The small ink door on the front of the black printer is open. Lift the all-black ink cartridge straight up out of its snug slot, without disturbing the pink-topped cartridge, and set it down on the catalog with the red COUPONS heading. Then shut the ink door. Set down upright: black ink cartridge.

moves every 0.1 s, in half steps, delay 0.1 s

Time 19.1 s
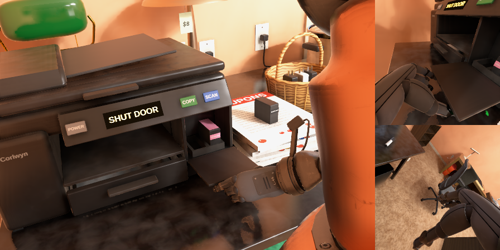C527 R632522314500600501592500539081t513490603i518589604m503590605r489590602e599429242 L514594375470562573592500538044t512499605i512422605m505463562r492466555e582498350

L495436514502500500500t501489500i501511500m500500497r500500497
L489438522504500502500t500501500i500498500m500500501r500500501
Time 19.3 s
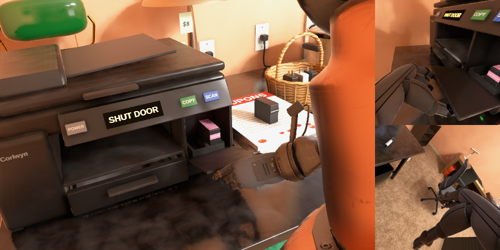C527 R632522314500600501592500539081t513490603i518589604m503590605r489590602e599429242 L513587376470562573592500538041t512498605i513425605m505463562r492466555e583492350

L487440529508500504500i500493500r500500501
L485448535514500505500i500493500m500500502
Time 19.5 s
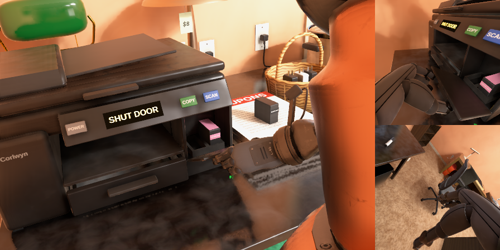C527 R632522314500600501592500539081t513490603i518589604m503590605r489590602e599429242 L512580379470560574592500538034t513493605i513429606m505463561r492466554e582485350

L484458541518500507500
L482468541518500507500
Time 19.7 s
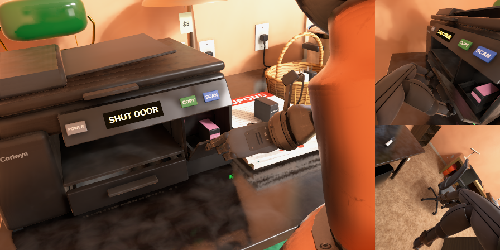C527 R632522314500600501592500539081t513490603i518589604m503590605r489590602e599429242 L511574382469556576592500538042t512498605i513423606m505463563r492466555e581482350

L483478537518500507500
L487484533514500507500
